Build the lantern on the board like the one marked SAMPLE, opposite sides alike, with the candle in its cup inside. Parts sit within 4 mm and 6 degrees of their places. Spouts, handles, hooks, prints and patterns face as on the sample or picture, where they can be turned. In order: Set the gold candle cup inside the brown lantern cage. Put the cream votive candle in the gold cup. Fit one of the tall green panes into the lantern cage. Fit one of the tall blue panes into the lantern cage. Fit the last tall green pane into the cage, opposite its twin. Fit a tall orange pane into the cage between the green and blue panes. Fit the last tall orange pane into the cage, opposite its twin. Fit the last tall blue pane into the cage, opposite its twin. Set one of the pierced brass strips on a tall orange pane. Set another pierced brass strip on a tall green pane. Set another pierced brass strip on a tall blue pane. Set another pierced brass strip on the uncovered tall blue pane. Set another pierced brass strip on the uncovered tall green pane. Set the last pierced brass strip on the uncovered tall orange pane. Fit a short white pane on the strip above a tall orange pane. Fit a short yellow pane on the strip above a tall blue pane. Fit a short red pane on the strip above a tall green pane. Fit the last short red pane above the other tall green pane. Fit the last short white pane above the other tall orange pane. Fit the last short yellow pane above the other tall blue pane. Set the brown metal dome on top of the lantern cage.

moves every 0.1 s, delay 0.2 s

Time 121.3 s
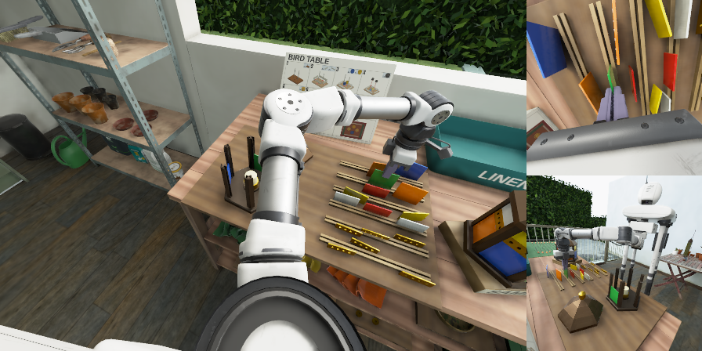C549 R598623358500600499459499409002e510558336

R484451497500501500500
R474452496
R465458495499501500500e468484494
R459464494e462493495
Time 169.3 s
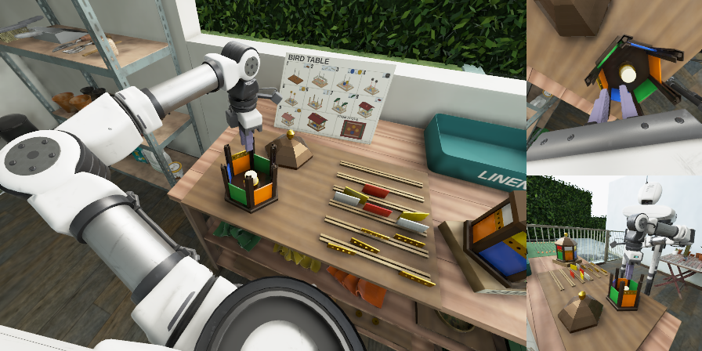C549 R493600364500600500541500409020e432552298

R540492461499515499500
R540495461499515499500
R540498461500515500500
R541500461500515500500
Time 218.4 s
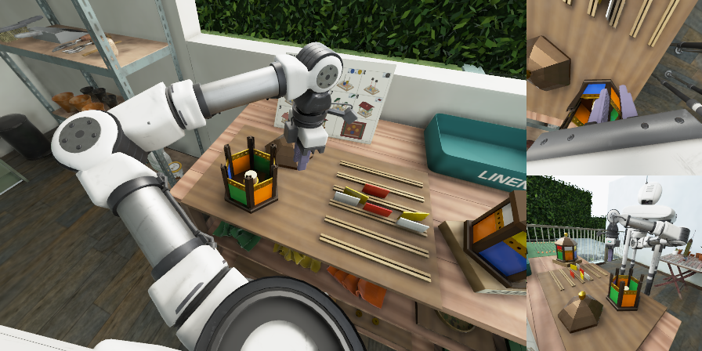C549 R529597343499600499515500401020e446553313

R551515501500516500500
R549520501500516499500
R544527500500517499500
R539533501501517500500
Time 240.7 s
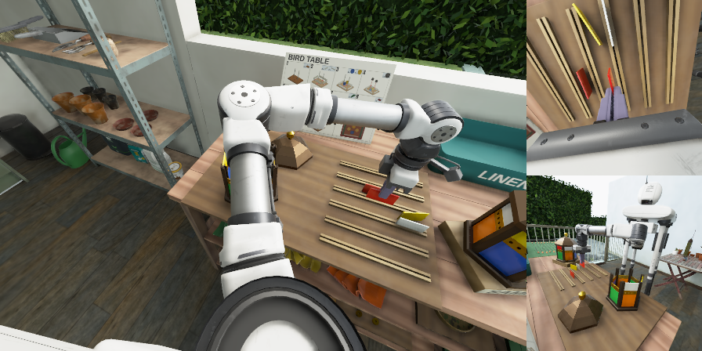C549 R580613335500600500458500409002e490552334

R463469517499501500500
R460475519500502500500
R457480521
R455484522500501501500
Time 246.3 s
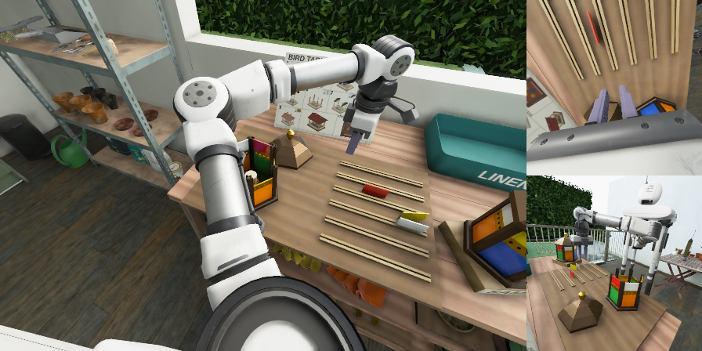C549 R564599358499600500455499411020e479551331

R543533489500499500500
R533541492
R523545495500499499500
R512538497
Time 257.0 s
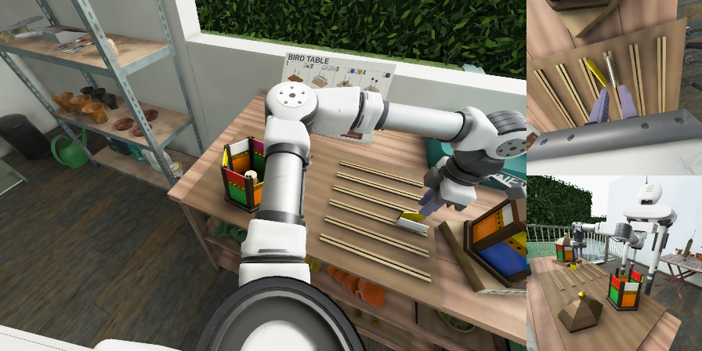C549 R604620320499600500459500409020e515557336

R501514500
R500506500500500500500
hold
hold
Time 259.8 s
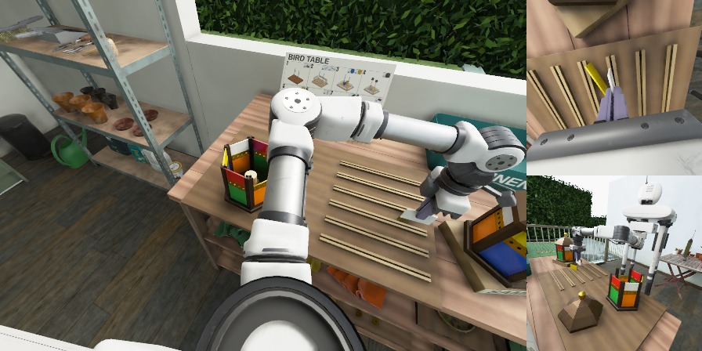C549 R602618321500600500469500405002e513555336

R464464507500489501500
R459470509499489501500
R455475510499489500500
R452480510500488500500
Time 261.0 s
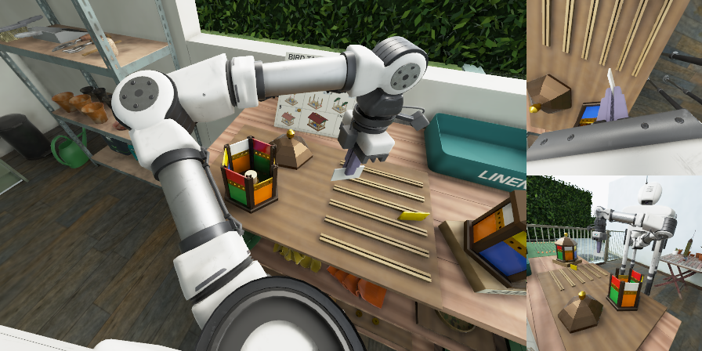C549 R544591333500600500518500402002e456545318

R448500511500489500500
R448500511500489501500
R448500511500489501500
R449501511500489501500
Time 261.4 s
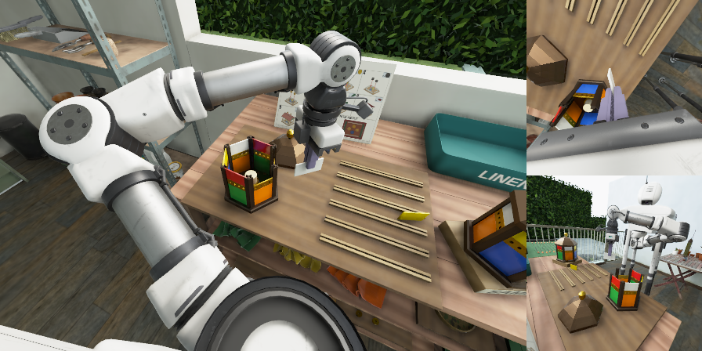C549 R522591338500600500534500406002e440548305

R452502510500489500500
R465505507500492500500
R479508504500495501500
R491506502
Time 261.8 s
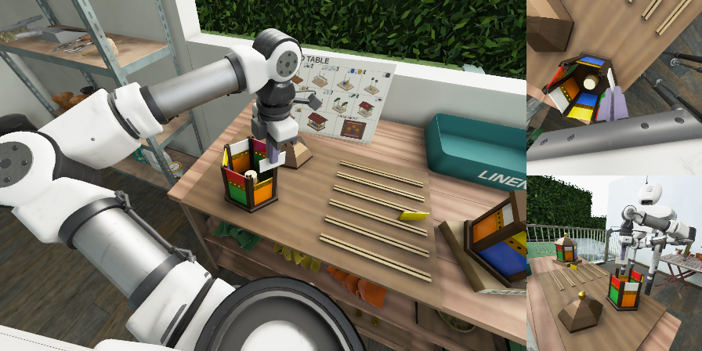C549 R503592342500600500548499412002e429552293

R496503501
hold
hold
hold
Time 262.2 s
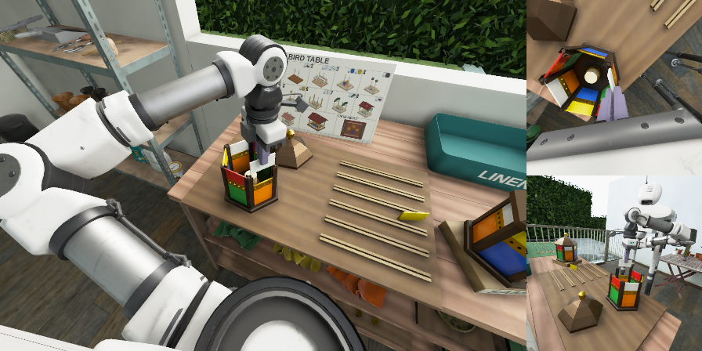C549 R500594343499600500550500413002e428553292

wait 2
R500503501
R500507501
R500509500
R500509500
R500510500
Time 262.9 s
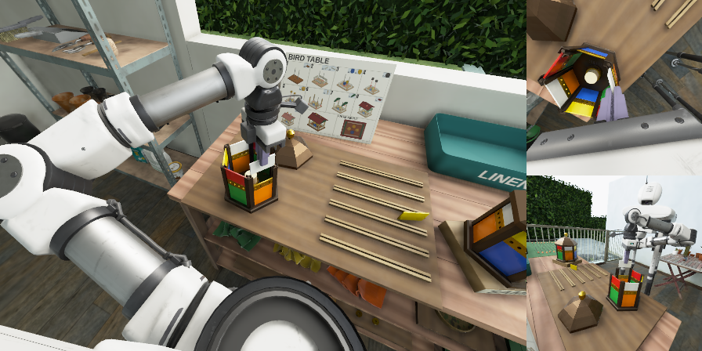C549 R501596343499600500550500413002e428554292

R500512500
R500518500
R500523500
R500519500
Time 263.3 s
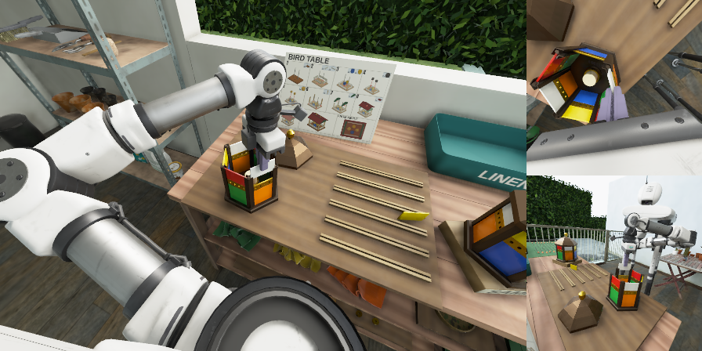C549 R501600343499600500550500413002e427556292

R499511500500500499518
hold
R500501500500500500500
hold
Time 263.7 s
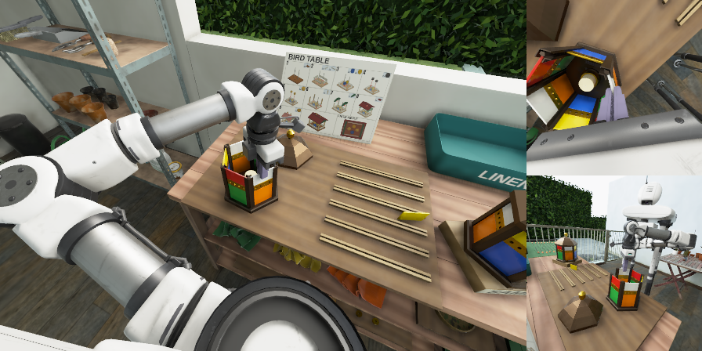C549 R500607343500600499550500413002e426559292

hold
hold
hold
hold
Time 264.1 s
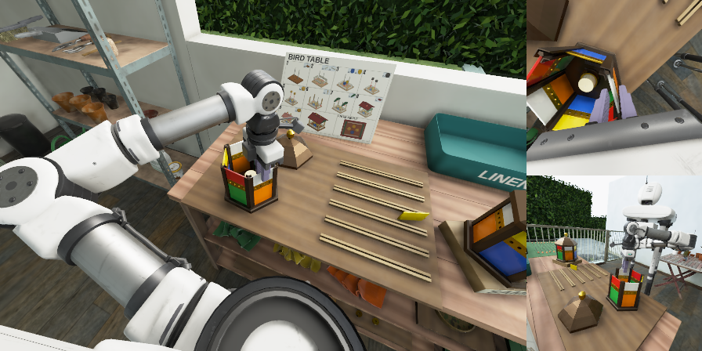C549 R500607343500600500550500413020e427559292

R500493500
R502484500
R514477498500502500500
R528475497500505500500
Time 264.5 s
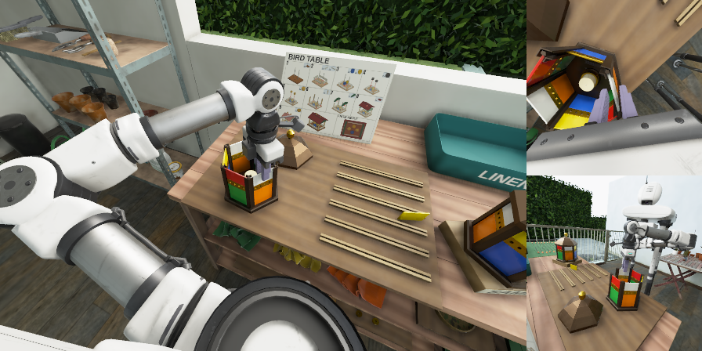C549 R501605343500600500550500413020e427559292

R541481495500507500500
R549488493500507500500
R553493493500507500500
R553496493500507500500
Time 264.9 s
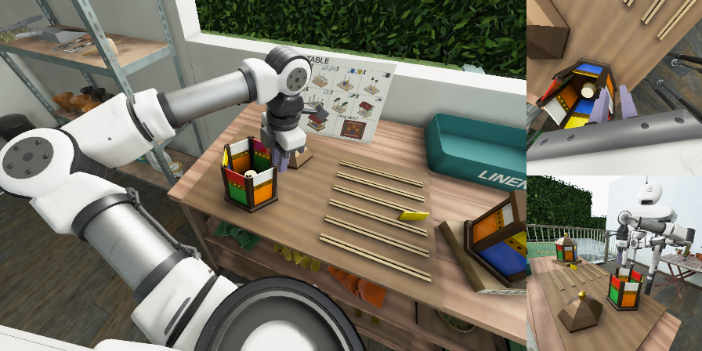C549 R516596340499600500542500409020e436551302

R553498493500507499500
R553499493500507499500
R553501493500507500500
R553502494500507500500
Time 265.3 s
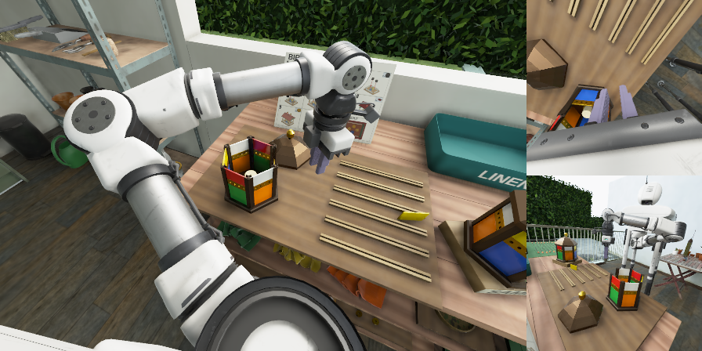C549 R539595337500600500532500405020e452546316

R553503494500507500500
R552504493500507499500
R552505493500507499500
R552507493500507499500
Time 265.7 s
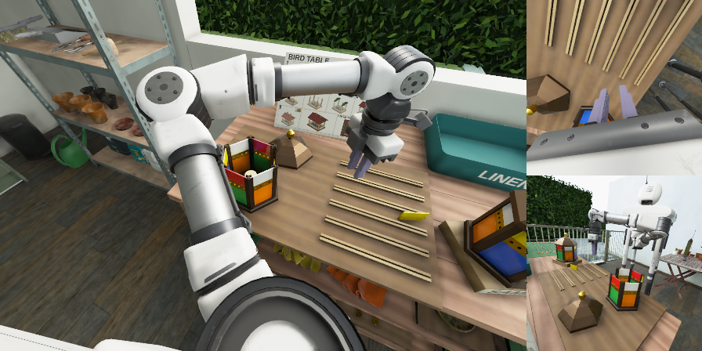C549 R562596334499600499522500402020e472544326

R552510494501507500500
R551512494501507500500
R550515493500507499500
R549520494500508499500
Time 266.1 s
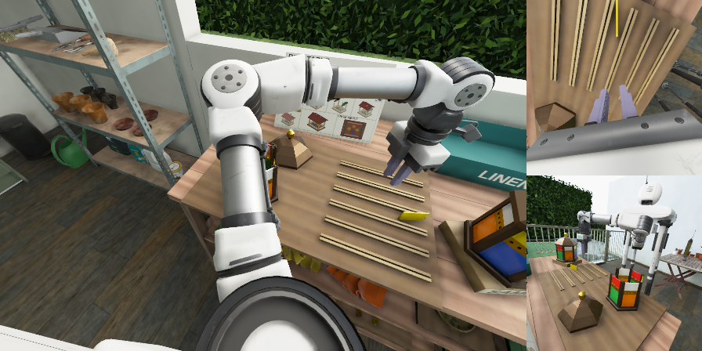C549 R581599332499600500513500401020e489545331

R545526495500508500500
R541531495501507500500
R532538496501507499500
R522543497500507499500
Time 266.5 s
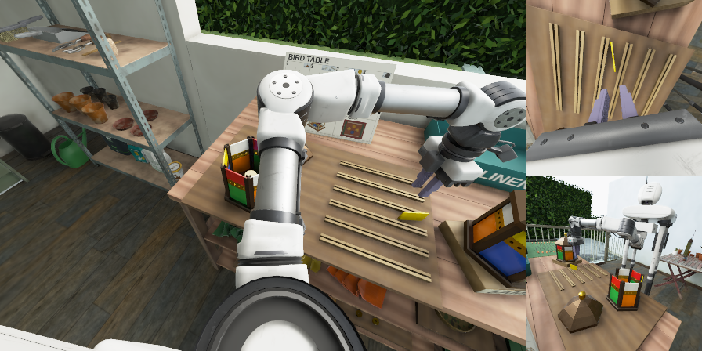C549 R604611329499600499501499400020e514551334

R512536499500505499500
R504525500
R500513500
R499506500500501500500
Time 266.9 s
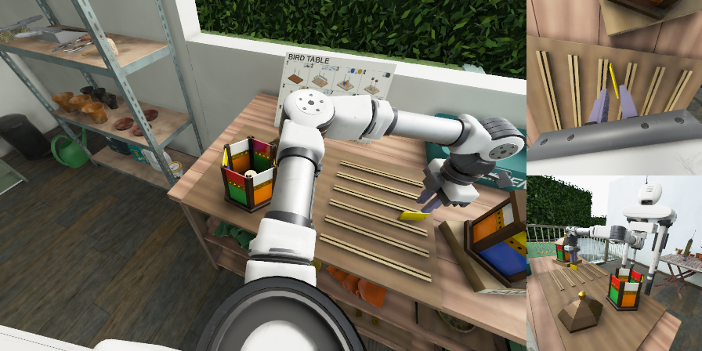C549 R610625328499600500494500400020e520559335

hold
R500500500500500500500
hold
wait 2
R500508500
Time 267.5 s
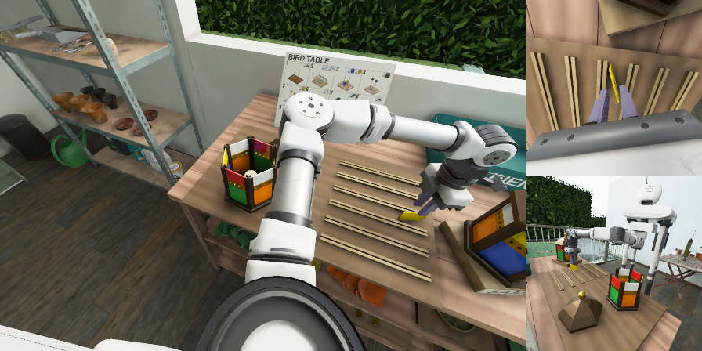C549 R610627328499600500493500400020e520560335

R500516500
R500518500
R500514500
R500508499
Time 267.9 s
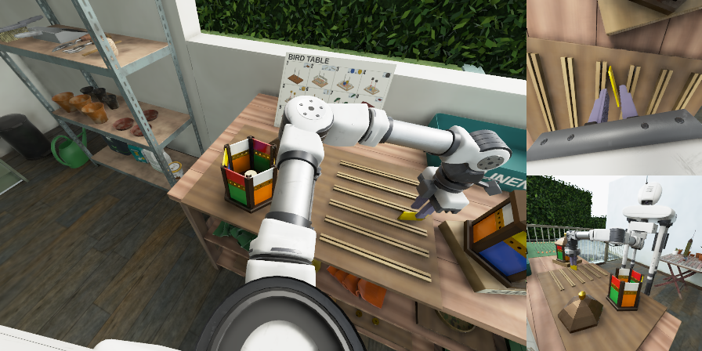C549 R610632328499600500493500400020e521562336

hold
hold
R500500500500499500480
hold
hold
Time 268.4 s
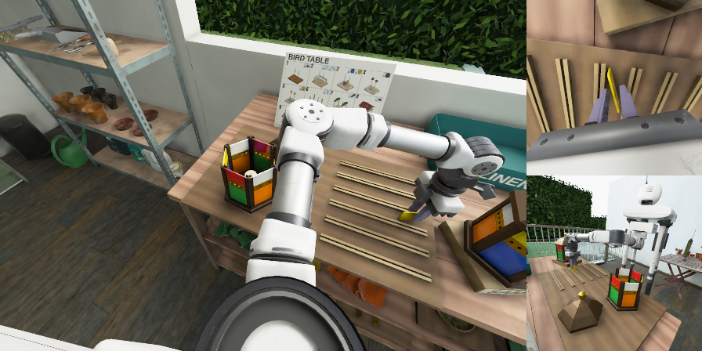C549 R610634327499600500493500400020e521563336

hold
hold
hold
R500499500
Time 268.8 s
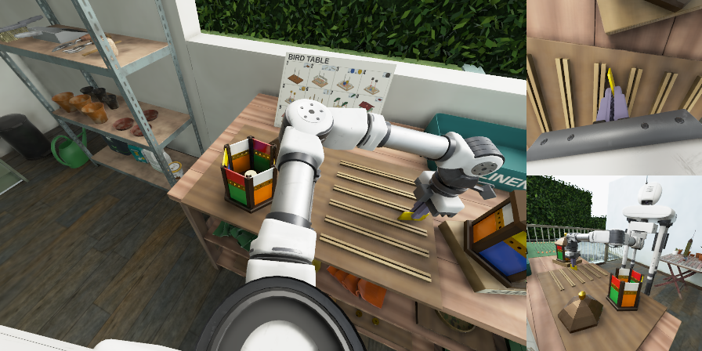C549 R610634327499600500494500400002e521563336

R500492500
R499483501500502500500
R497471501500507500500
R494461501500512500500
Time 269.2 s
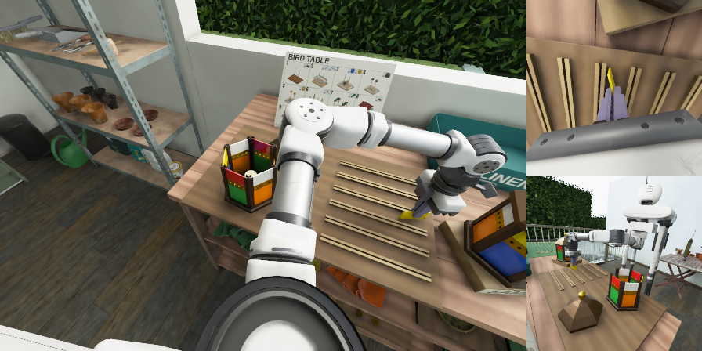C549 R610631328499600500493500400002e520562336

R488455503500516500500
R481455506500518500500
R472459509500518500500
R465464510500518501500e467491500
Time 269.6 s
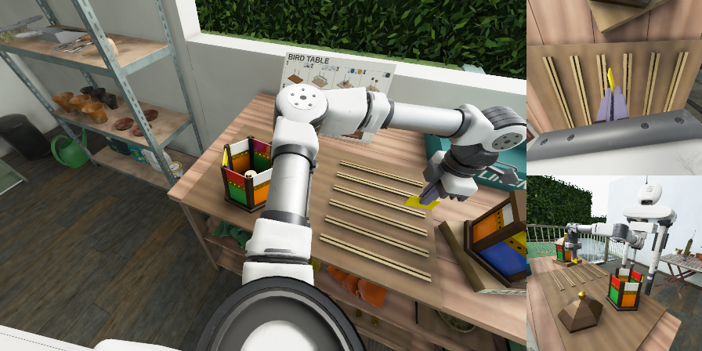C549 R606615329500600500475500403002e517556335

R460470511499518501500e463493499
R457475513499517500500e460495498
R455479514500517500500e458497496
R453483514500518501500e458501495
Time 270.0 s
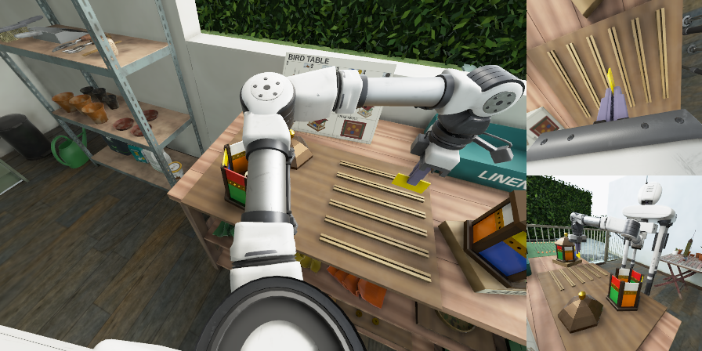C549 R591600333500600500450500414002e503551335

R452487514500518501500
R451490514500518500500
R451493515500518500500
R451494515500518501500e459501485
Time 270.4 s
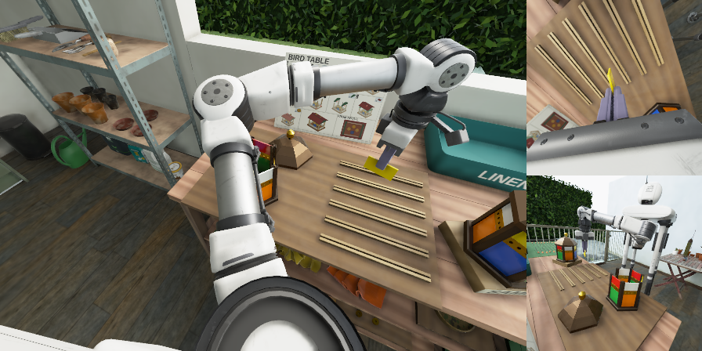C549 R568593340500600500426500432002e479552332

R450496515500518501500e458495480
R450497515500518501500e460500480
R450498515500518500500e463500479
R450500515500518501500e464497476
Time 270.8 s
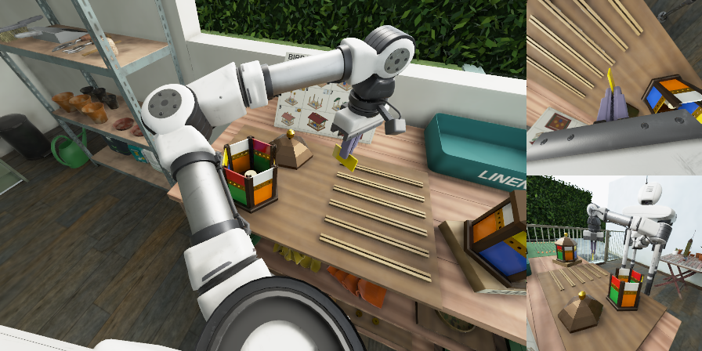C549 R549591346500600500413500451002e465552326

R450500515500518501500e467502477
R450500515500518500500e470502476
R451501515500517500500e473498475
R454503514500517501500e476502478
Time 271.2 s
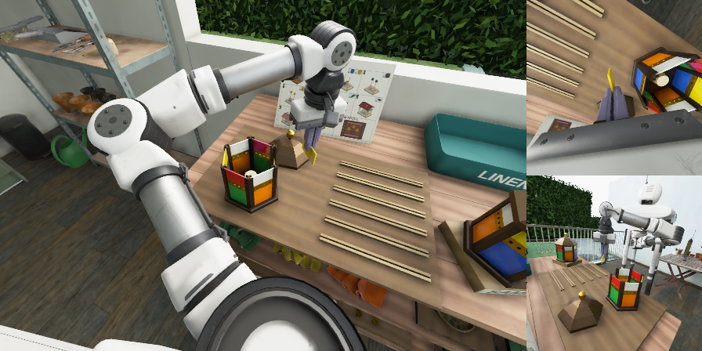C549 R528591353500600500403500476002e450552317

R466505510500513501500e484506486
R479508506500508501500e490501490
R491506503500504500500e496492492
R497502501e499490494
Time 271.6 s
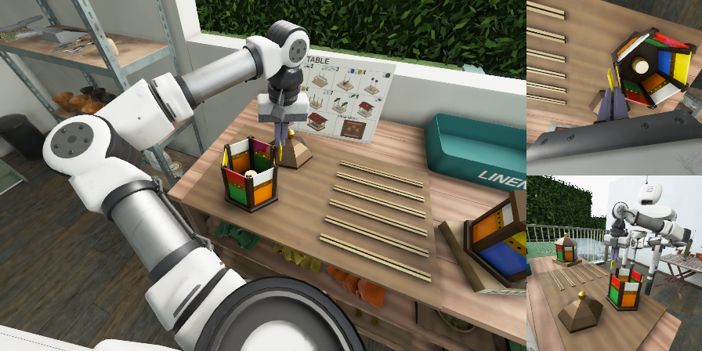C549 R510593358500600499400500498002e439554307

hold
hold
R500500500
R500500500
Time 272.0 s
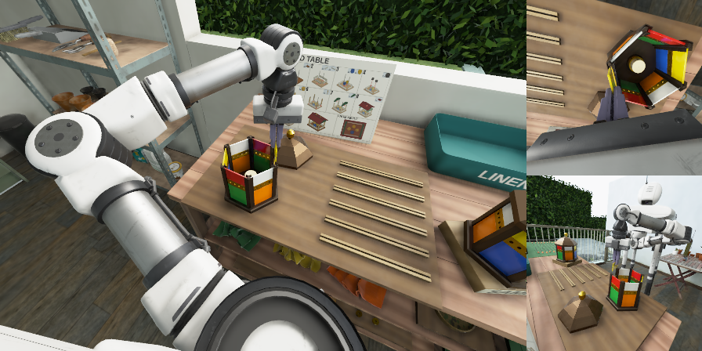C549 R509594358500600499400500500002e438551305

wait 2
R500504500
R500507500
R500508500
R500508500
R500510500
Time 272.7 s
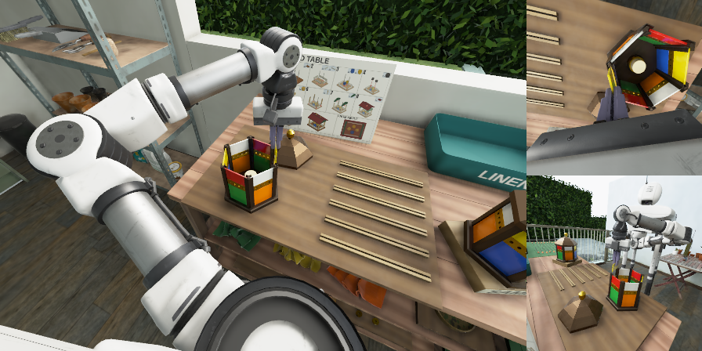C549 R509596358500600499400500500002e438552305

R500513500
R500519500
R500522500
R500518500
